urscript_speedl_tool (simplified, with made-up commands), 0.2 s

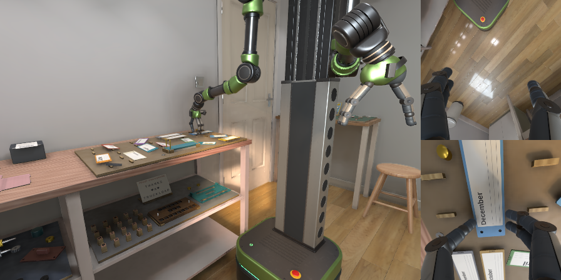R -103 254 1411, 0 100 0, 65 0 -76, 50, tips 0 -34 145, 12 33 147, -12 33 147. L 418 80 538, 0 100 0, 97 0 -25, 126, tips 0 75 145, 12 -74 147, -12 -74 147. Base. Camera 295, -1 22 98, 100 3 0

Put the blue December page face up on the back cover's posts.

right: speedl(in_tool([0.004, 0.001, 0.009, 0.00, 0.00, 0.00]), a=5)
right: rq_move(153)
right: set_thumb([0.000, 0.000, 0.000])
right: set_index([0.000, 0.000, 0.000])
right: set_middle([0.000, 0.000, 0.000])
left: speedl(in_tool([0.000, 0.000, 0.000, 0.00, 0.00, 0.00]), a=5)
left: rq_move(0)
left: set_thumb([0.000, 0.000, 0.000])
left: set_index([0.000, 0.000, 0.000])
left: set_middle([0.000, 0.000, 0.000])
set_base([0.000, 0.000, 0.00])
